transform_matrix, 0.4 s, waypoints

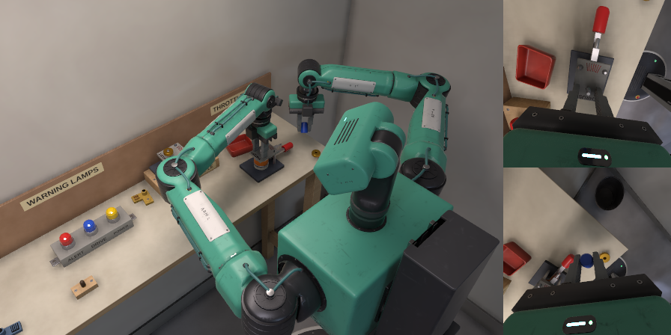R 546 -352 89, 1 1 -100, -65 -76 -1, 23. L 566 -169 80, 0 0 -100, -100 2 0, 30. Base. Camera -247 549 1041, 55 -46 -69, -66 -75 -2
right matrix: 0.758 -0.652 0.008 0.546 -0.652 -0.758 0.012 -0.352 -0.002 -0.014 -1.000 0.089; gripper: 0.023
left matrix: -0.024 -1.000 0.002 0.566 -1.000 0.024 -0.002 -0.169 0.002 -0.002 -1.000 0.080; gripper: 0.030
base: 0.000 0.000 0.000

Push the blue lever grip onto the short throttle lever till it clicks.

right matrix: 0.246 -0.958 -0.145 0.552 -0.806 -0.285 0.519 -0.318 -0.538 -0.011 -0.843 0.101; gripper: 0.001
left matrix: -0.025 -1.000 0.000 0.566 -1.000 0.025 -0.001 -0.169 0.000 0.000 -1.000 0.069
